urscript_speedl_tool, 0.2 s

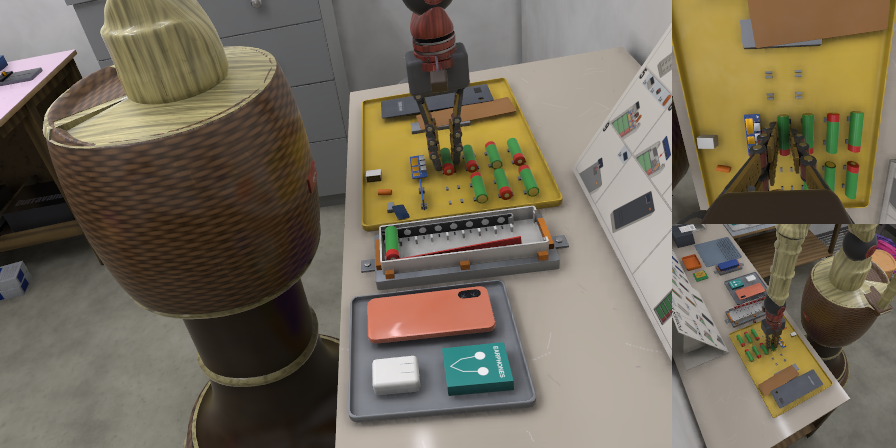R 86 524 885, 0 100 -1, 100 -1 -4, 17. Camera 1314, -11 58 81, 98 19 0

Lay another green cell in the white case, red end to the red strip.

speedl(in_tool([-0.001, 0.001, -0.094, 0.00, 0.00, 0.00]), a=5)
rq_move(233)
